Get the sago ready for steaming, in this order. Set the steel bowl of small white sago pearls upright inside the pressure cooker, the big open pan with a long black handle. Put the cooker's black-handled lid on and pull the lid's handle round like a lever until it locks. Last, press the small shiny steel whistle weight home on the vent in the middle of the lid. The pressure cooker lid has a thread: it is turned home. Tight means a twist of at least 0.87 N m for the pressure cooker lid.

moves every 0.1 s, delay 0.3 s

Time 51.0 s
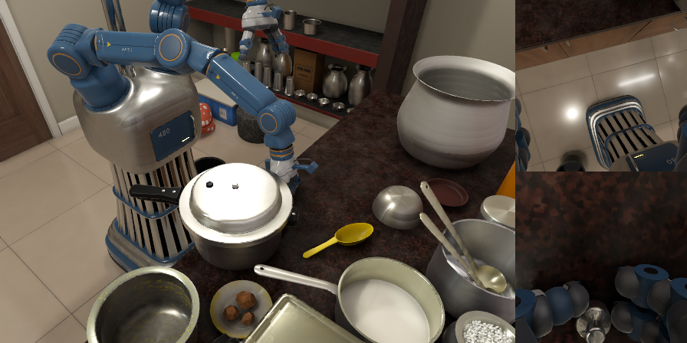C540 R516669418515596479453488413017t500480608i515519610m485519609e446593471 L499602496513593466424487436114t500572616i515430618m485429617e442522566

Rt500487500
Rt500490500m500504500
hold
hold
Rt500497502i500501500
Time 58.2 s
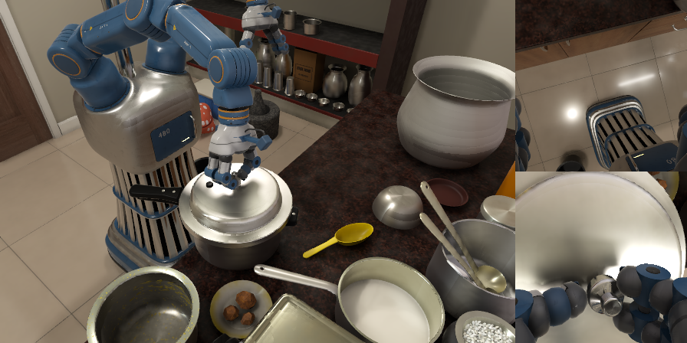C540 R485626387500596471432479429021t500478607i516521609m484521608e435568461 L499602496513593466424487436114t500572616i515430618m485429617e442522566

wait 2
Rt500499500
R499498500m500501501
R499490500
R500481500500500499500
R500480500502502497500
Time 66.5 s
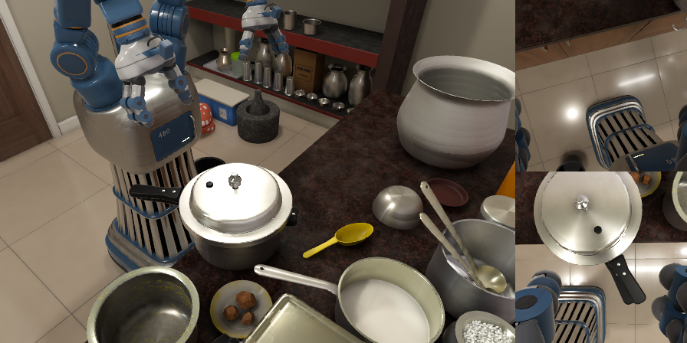C540 R453587396531594484435508425089t500448623i515559619m485559619e397528471 L499602496513593466424487436114t500572616i515430618m485429617e442522566

hold
hold
hold
hold
hold
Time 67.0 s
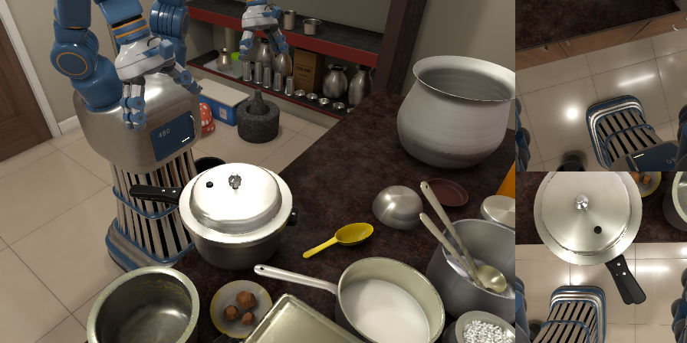C540 R453587396531594484435509425115t500429616i515570617m485570617e397528471 L499602496513593466424487436114t500572616i515430618m485429617e442522566

hold
hold
hold
hold
hold
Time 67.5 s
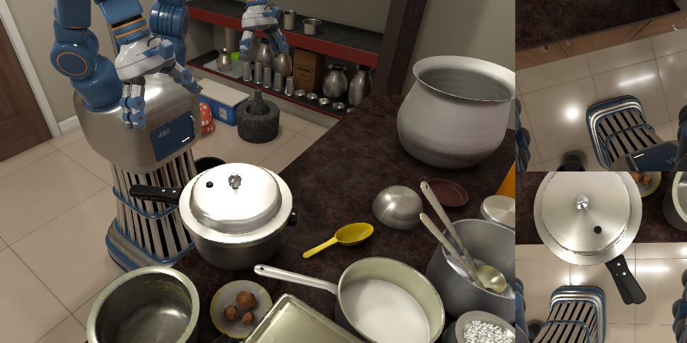C540 R453587396531594484435509425115t500428616i515570617m485571617e397528471 L499602496513593466424487436114t500572616i515430618m485429617e442522566

done
